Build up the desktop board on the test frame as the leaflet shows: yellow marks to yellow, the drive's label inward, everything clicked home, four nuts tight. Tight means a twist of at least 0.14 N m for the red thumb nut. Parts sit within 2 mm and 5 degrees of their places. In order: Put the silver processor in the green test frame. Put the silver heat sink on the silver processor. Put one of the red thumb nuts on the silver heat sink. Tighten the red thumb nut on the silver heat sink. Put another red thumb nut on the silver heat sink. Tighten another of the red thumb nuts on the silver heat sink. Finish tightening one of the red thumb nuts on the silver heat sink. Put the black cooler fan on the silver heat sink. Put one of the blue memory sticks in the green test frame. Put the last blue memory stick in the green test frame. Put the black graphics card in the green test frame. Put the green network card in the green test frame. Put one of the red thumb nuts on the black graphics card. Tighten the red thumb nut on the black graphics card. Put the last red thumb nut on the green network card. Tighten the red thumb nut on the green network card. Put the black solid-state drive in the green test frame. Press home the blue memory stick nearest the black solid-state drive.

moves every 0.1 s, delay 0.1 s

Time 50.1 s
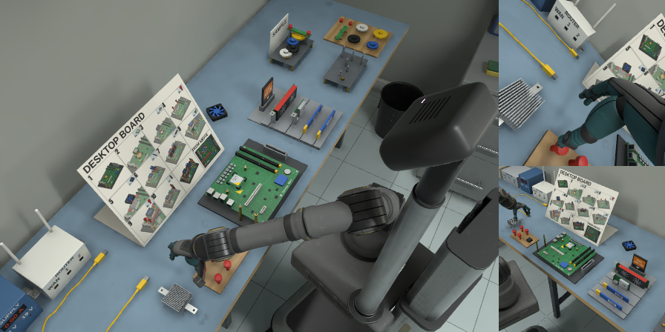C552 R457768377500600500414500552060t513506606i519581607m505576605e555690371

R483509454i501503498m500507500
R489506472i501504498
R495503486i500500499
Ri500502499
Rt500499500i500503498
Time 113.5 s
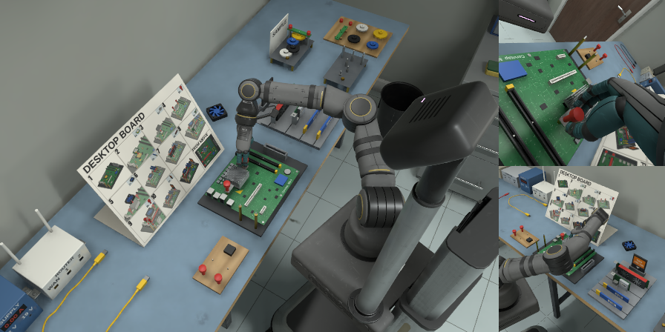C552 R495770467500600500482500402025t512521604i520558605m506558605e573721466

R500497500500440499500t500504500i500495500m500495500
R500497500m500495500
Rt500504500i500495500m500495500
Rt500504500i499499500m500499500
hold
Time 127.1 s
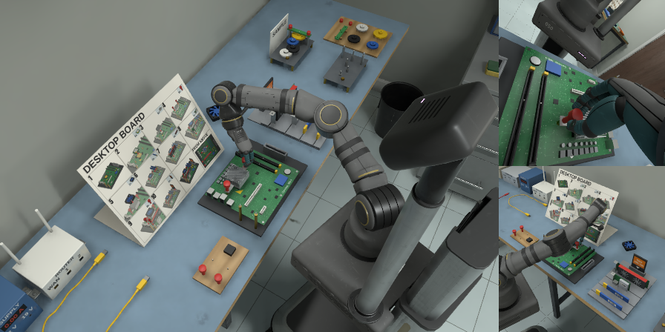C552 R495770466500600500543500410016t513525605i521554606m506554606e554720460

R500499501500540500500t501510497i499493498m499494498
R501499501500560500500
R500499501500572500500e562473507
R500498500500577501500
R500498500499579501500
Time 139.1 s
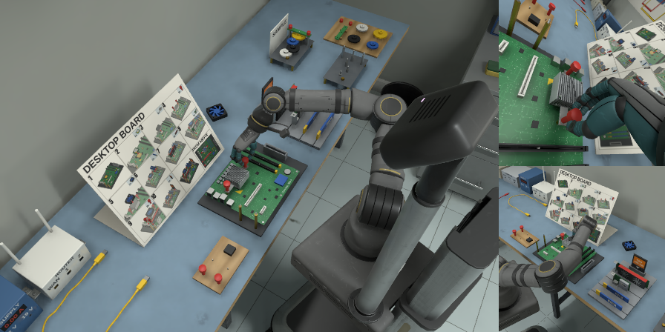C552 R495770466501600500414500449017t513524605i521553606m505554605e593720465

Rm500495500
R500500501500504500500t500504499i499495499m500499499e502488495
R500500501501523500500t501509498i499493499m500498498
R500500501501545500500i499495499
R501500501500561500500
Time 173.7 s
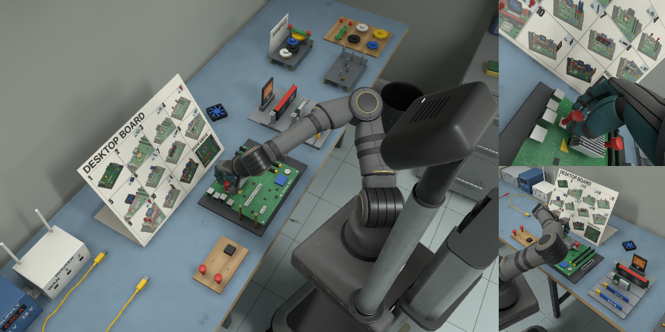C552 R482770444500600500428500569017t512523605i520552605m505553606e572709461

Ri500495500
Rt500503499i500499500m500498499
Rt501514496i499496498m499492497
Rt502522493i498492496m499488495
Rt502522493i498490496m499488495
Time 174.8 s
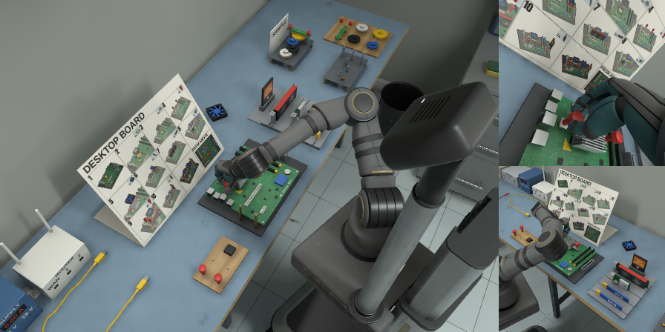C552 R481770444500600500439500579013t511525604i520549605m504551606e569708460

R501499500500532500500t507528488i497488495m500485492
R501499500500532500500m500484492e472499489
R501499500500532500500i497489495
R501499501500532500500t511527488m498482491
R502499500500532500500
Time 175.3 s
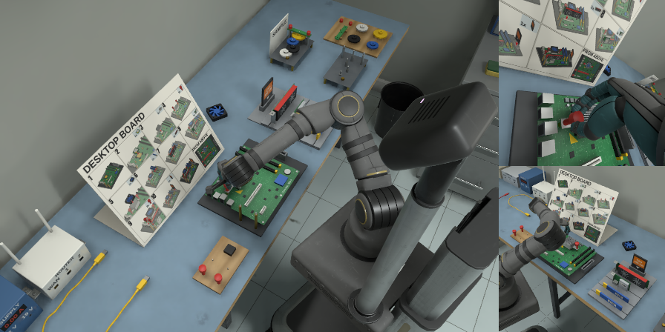C552 R481770444500600499476501597012t507526604i520548605m508553606e558707456

R502499500500532500500t514528488
R502499500500530500500e477507491
R502499500500522499500t517527488m495480490
hold
R502499499500506499500t518528488
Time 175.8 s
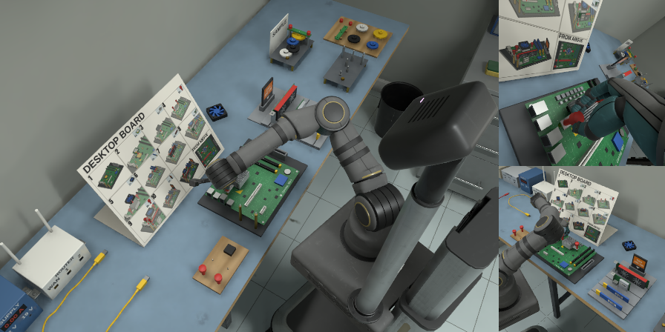C552 R481770444499600500515500599011t505526603i520547604m508553606e549709452

Rt518528487m501483491
Ri497488495m503486493
hold
Rt513521492i497489496m504490495
R501499501500500500500t504507498i499496498m500496498
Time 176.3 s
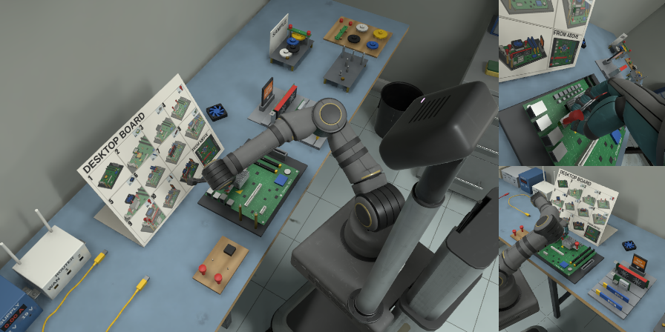C552 R482770444500600500520500598010t508527603i521549605m501550605e548709452

R500499501500496501500t499499500i499500500m498499500
R500499501500483500500t499498500i499501500m498500500
R501499501499468500500t500498500i499502500m499501500
R501500501499456500500t500498499i500502499m499502499e535495516
R501500501500450500500t502495500i500506499m500506499
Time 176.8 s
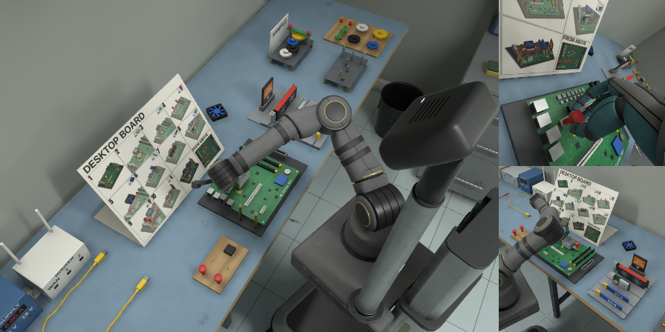C552 R481770444500600500501500600015t507524604i521552605m499552606e551708453

R501500500500447500500t504495501i500507500m503506500
R501499500500449500500t505497501m504505500e544505519
R501499500500462501500i499502501
Rt502501500m503501500
hold
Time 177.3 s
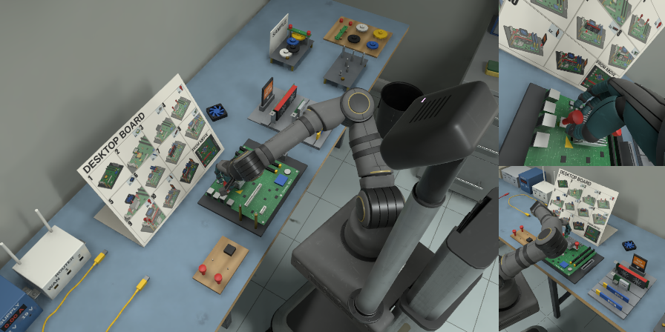C552 R482770444500600500442500581026t512520604i520558605m503558605e566708459

Rt501503500i500498500m502498500
Rt501504500i500495500m501496500
Rt500504500i500495500m501495500
Rt500504500i500495500m500495500
Rt500499500i500495500m500495500
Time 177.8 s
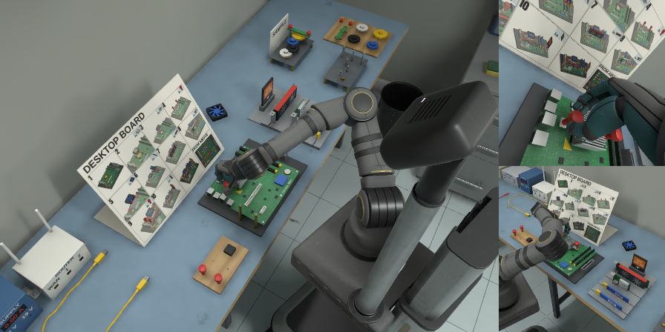C552 R482770444500600500438500579018t513523604i520554605m505554605e569709460

Rt500498500i500495500m500495500
Ri500494500m500501500
Rt501511497i499496498m500496498
Rt502522493i498491496m499491495
Rt503530488i497487493m499486493
R500499500500502500500t502521493i498490495m500490495
R500499501500510500500t502518494i498491496m500491496
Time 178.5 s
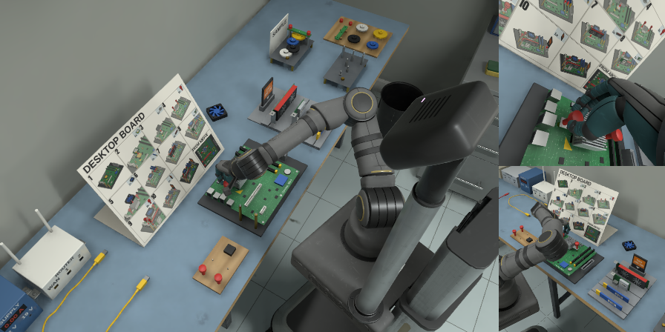C552 R482770444500600500438500579013t513525604i520549605m505552605e569709460

R500499501500519500500
R500499501500526500500
R501499500500530500500e473497489
R501499501500532500500
R501499501500533500500t505521493i499490497m500488495
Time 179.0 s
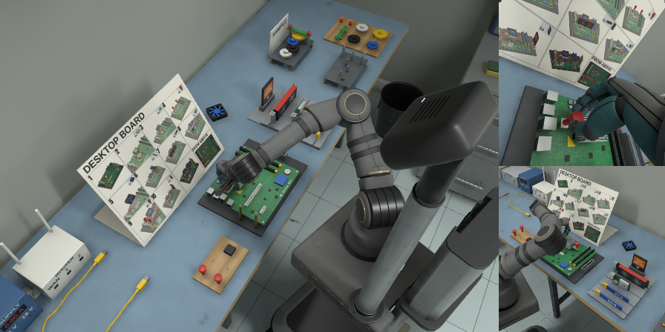C552 R481770444500600499458500591013t510525604i520549605m505552605e563707458

R502499501500533500500t507523491i498489496m499486494
R502499501500533500500t509526489i498489495m499484492
R502499501500533499500
R502499500501532499500t512526489i498490496e476507490
R502499500501524499500t513526489i497491496
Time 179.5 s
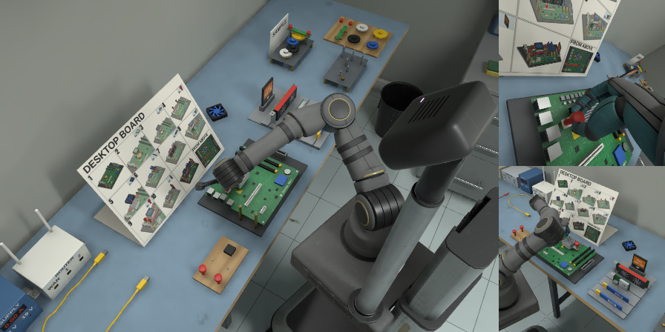C552 R481770444499600499500501600011t506526603i520546604m507553605e553707453

hold
Rt515525489m497482491
hold
Rt517525489m497481491
hold
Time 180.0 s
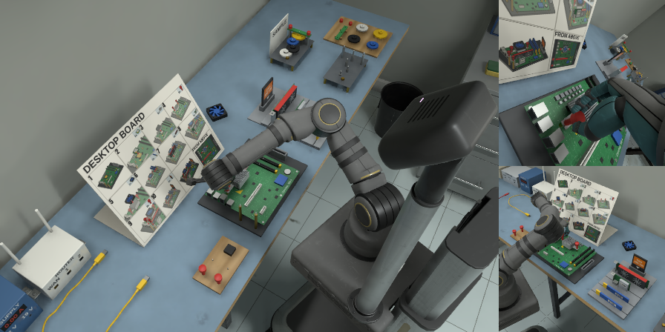C552 R481770444500600500520500598010t505527603i520546604m507554605e548709451

Rt513520493i498494497m497485493
R503499500499500500500t504507498i499498499m497494498
R503499500499499500500t499500500i500501500m498500500
Rt499499500i500501500m499501500
Rt499498500i500502500m500501500
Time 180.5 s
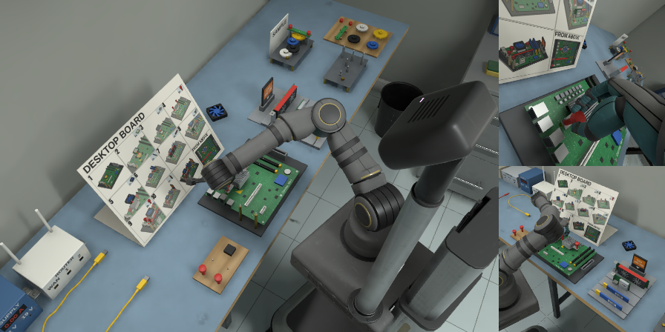C552 R481770444500600500520500598013t506525603i520547604m508556606e548709451

Rt500498500i500502500m500502500
Rt501495500i500507500m500505499
Rt504495500i500509500m499504499
Rt505497501i500509500m498501500
R501496500t505497501i499507501m498500500
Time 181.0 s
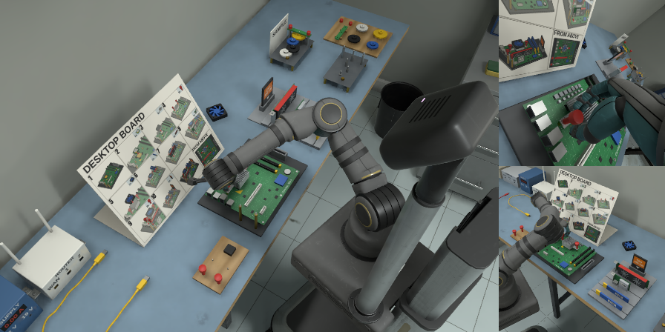C552 R482770444500600500519500598025t507521603i520556605m507560605e548709452

R501479501t504493501i499508501m499505500e506486494
R501462501t503488501i500511501m499511500e509476488
R500462500t502484500i500515500m500516500
Rt501482500i500517500m500517500
hold
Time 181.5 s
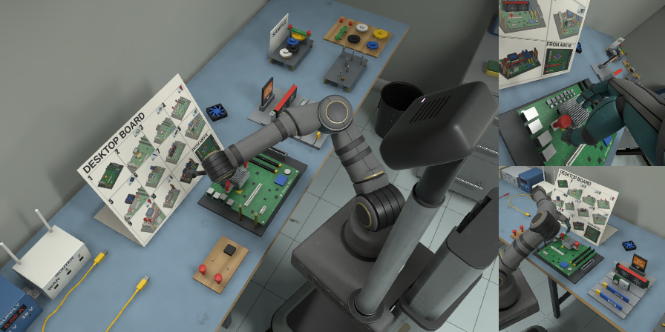C552 R482761444500600500519500598052t513507605i520572606m506572605e550704449

R500496501
hold
hold
hold
B504494500
B511483500
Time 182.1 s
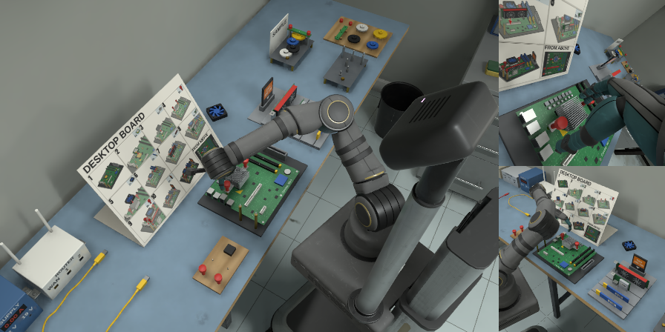C552 R481759444500600500519500598072t513497604i520581606m506581605e551703448

B519471500
B525461500
B530453500
B533448500
B534447499
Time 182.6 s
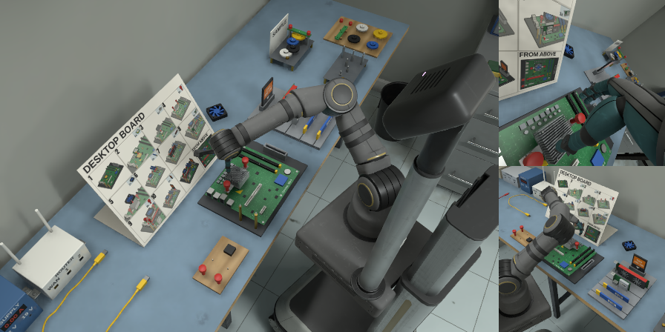C552 R486759462500600500519500598072t513497604i520581606m506581605e556702467

B533449499
B530453500
B525460500
B519470500
B512483500
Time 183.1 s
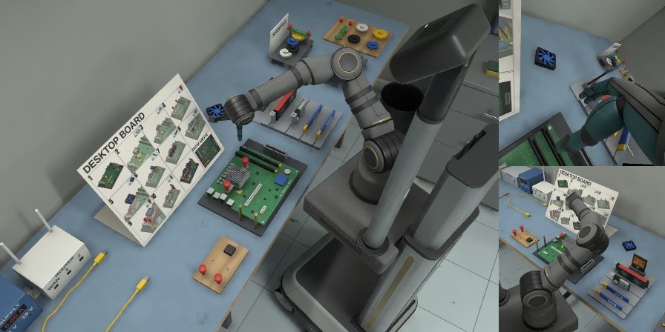C552 R494760491500600499519500598072t513497604i520581606m506581605e563703496

hold
hold
hold
hold
hold
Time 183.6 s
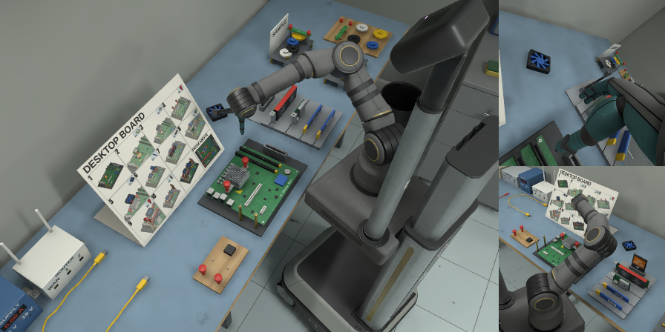C552 R495759496500600500519500598072t513497604i520581606m506581605e564703501

hold
R496502506500490500500
R492505513500478500500
R486509522500464500500
R482511527500453500500
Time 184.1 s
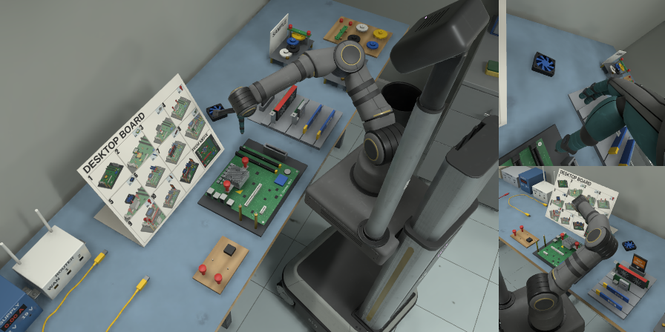C552 R494760498500600500507500600072t513497604i520581606m506581605e566703501

R479513531500446500500e533514526
R478513533500443501500
R477513533500442501500
R477513534500442501500
R477513534500441502500
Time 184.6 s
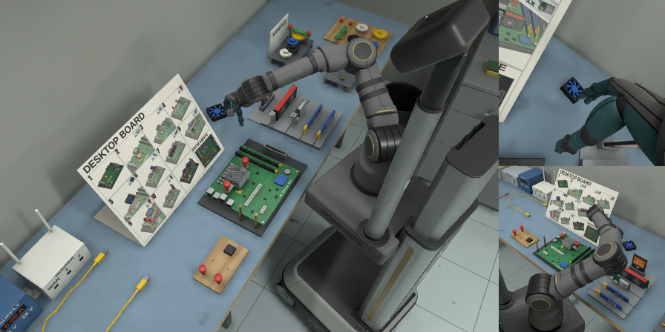C552 R486766509502600499441502580072t513497604i520582606m506581605e577707510

R477513534500441502500e515531518
R477514535500441502500e503530513
R476513536500442502500e489529508
R476513536500442502500e474532503
R476513535500443503500e458534497
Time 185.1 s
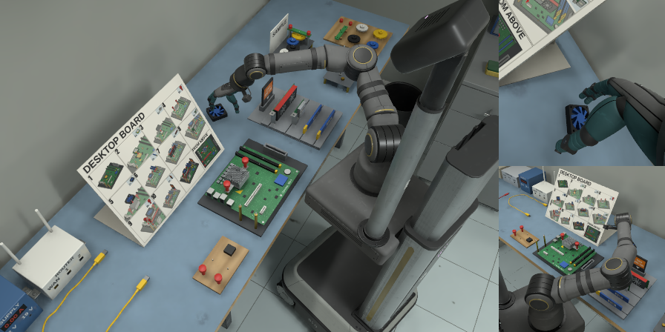C552 R477771522503600499401503515072t513497604i520582606m506581605e581719517

R478512530500448503500e449531488
R482510524500456503500e444526481
R488507515500470503500e457518482
Re474509488
hold
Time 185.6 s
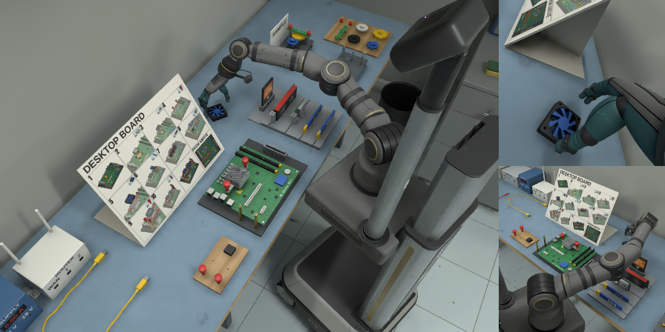C552 R470775532501600499410501457072t513497604i520582606m506581605e563730513

hold
hold
hold
R501509500
R502518499500499500500e501504502
R502524499e502503501
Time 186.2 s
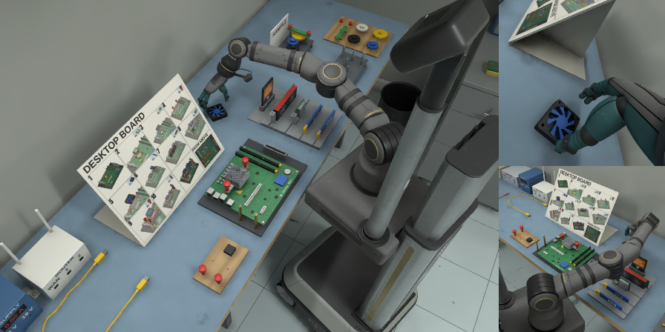C552 R469776532500600500411500454072t513497604i520582606m506581605e561731512

R502524500t500503500i500498500m499497500e500500500
R501519500t500505500i500496500m499495500e500502500
R501514500t500505500
R501509500t500505500i500497500m500495500
Rt500505500i500497500m500495500
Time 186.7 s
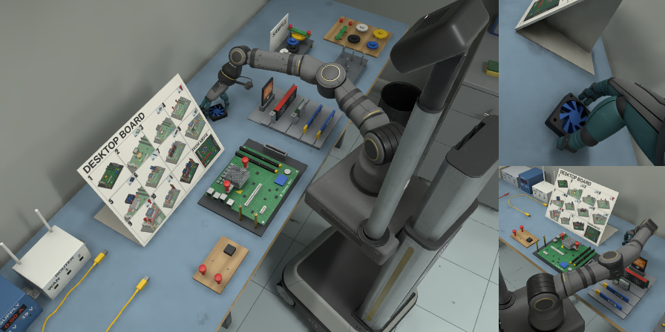C552 R470784532500600500412500453064t513501604i520578606m505577605e561732512

Rt500505500i500496500m500495500
Rt500505500m500495500
Rt499500500i500497500m501500500
Ri500497500
Ri500496500
Rt500501500i500501500m500499500
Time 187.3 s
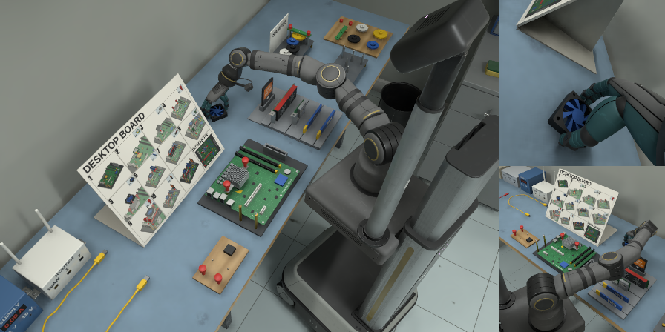C552 R470786532500600500411500453057t513504604i520573606m506573605e561733512

Rt501510500i500498500m499495500
Rt501519499i500494500m499491499
Rt502524497i499490499m499489498
Ri499489499m500489498
Rt501523497i499488499m500487498
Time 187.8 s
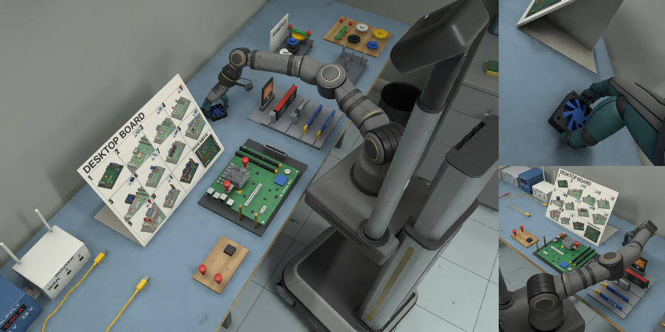C552 R470786532500600500411500453053t513507605i520573606m505573605e561733512

Rt501522497
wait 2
R500489500
R502478499500501500500
R510466492500504500500
R521461482500508500500
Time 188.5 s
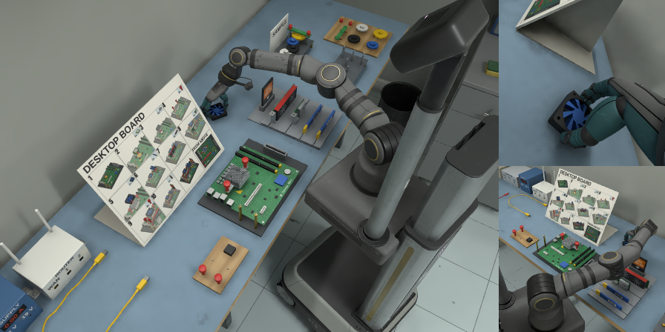C552 R470784532500600500411500454053t513507605i519572605m505572605e561732512

R533466470500514500500
R541474459500518500500
R545482451500521500500
R545486445499523500500
R541488441499524500500
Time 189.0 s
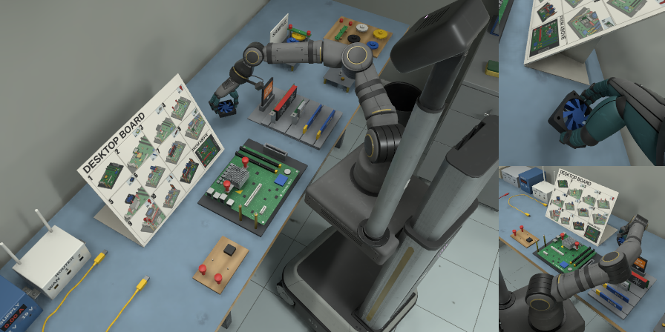C552 R480771521499600501405500470053t513507605i519572605m505572605e580713514

R536488438498524499500t500523497
R529488435499525499500
R522488434499525499500
R515488432499525499500
R509488432499525500500
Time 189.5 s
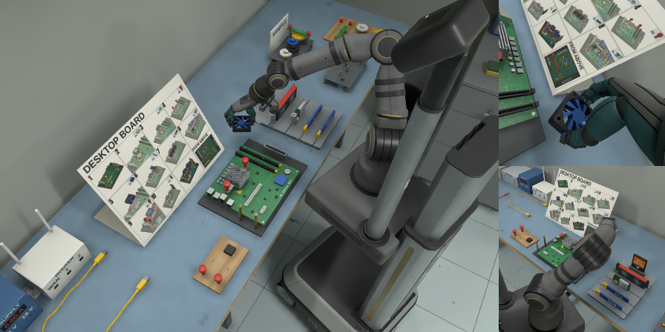C552 R493765497499600501400499502052t512507605i519572605m505572605e591686493

R502492432499525500500
R495497432499525500500
R489503432499524499500e481498414
R485506435499522499500e480507420
R485514445500518499500e479513431
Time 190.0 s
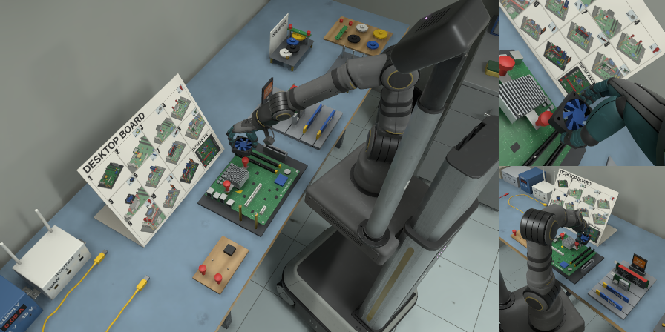C552 R493762471499600500406499534052t512507605i519572605m505572605e586675457

R488521459500513500500
R492519475500508500500
hold
hold
hold
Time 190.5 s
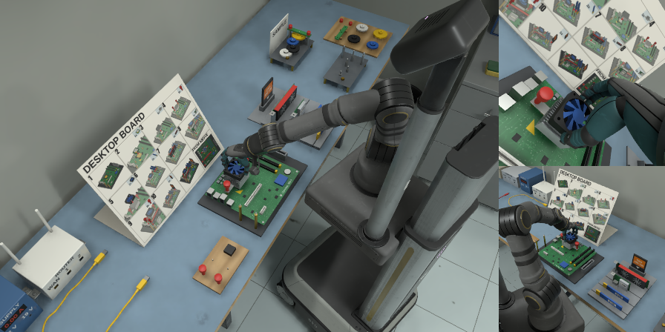C552 R489768455500600500414500551052t512507605i519572605m505572605e579680436

R500500501
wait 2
R500501501500501500500
R500503501
R500506501
R500508501
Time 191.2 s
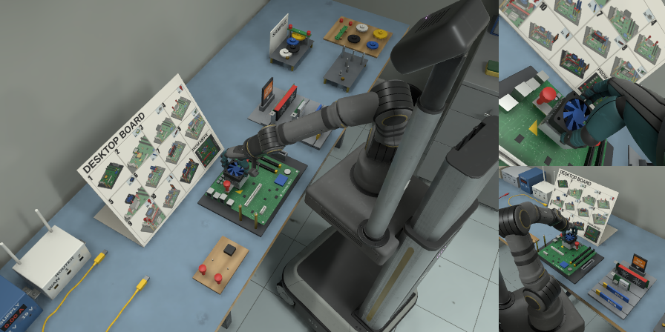C552 R489768455500600500414500551052t512507605i519572605m505572605e579680435

R500509501
R500509501
hold
hold
R500504501
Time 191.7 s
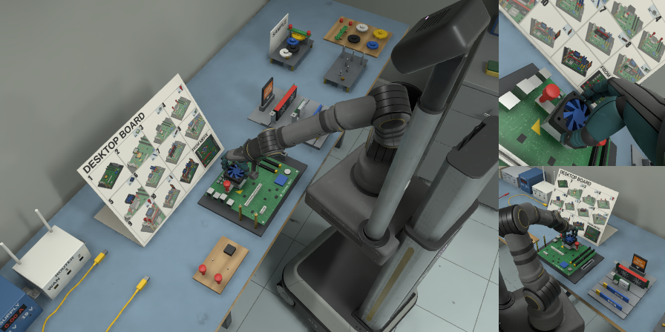C552 R489771455500600500414500552052t512507605i519572605m505572605e577681434

hold
hold
R500500501
R500497501
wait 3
R500498501500500500500
hold
hold
R500499501
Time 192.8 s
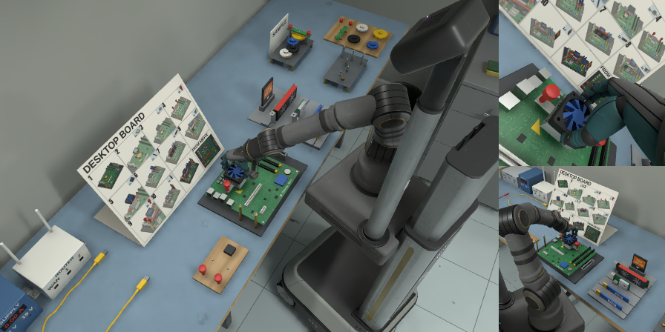C552 R489771455500600500414500552053t512507605i519572605m505572605e578681434

R500500501t501518498i500492500m500491498
Rt500506500i500497500m500497500
Rt500499500i500501500m500501500
Rt500499500i500501500m500501500
Rt500499500i500502500m500502500
Rt500498500i500503500m500502500
Rt500495500i500506500m500506500
Rt501495500
hold
Rt501499500
hold
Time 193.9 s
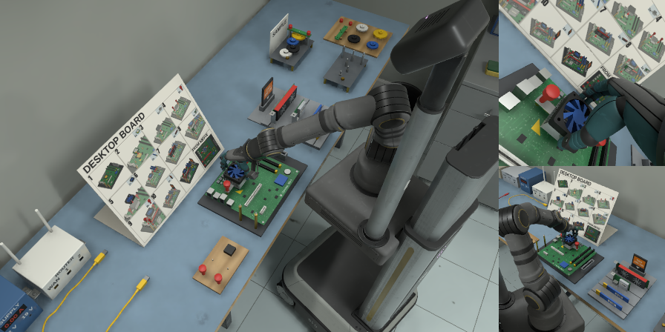C552 R488771455500600500414500552067t513499605i520579605m505579605e577681434

hold
hold
hold
R501500502
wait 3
R500489501t500503500i500497500m500497500
R500478501t500508500i500492500m500492500
R500468501t500512500i500488500m500488500
R500467501t500511500i500488500m500488500
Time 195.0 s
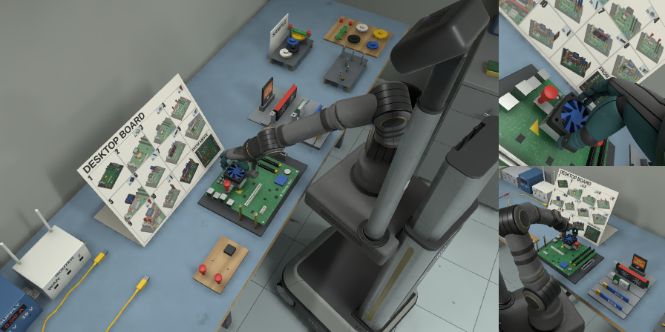C552 R489769455500600500414500552062t513502605i520576605m505577605e579680435

R500475501t500511500i500488500m500488500
R501485502t500510500i500488500m500488500
Rt500510500i500489500m500489500
Rt500509500i500495500m500494500
Rt500503500i500496500m500496500
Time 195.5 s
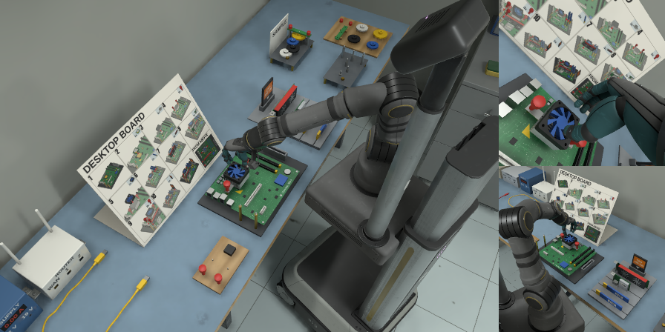C552 R489760455500600500414500552028t513518605i520558606m505558606e583678440

Rt500504500
R500500501t500505499i500496499m500496499 B499500500
Rt500501499i500499499m500499499 B491502500
Rt500501500i501500500 B476505500
Rm500501500 B461509500
